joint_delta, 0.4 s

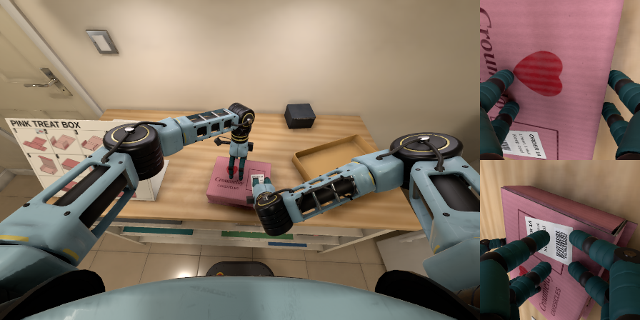R joints 78 31 -117 133 23 -88 -67, 377 -70 79, 62 2 -79, -79 -2 -62, 17, tips 19 -17 131, 19 17 131, -19 16 131, -19 -17 131. L joints 77 1 -98 51 -86 86 40, 491 6 55, -23 4 -97, 96 -17 -24, 88, tips 19 52 131, 19 -52 131, -19 -52 131, -19 52 131. Torso joints 787. Base. Head 0 54. Camera 126 -1 617, 58 0 -81, 0 -100 0

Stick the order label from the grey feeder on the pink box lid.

R504502504489506512492499t500500500i500500499m500500500r500500500 L497509493523487479514485t499499500i500505501m500502501 B500500500
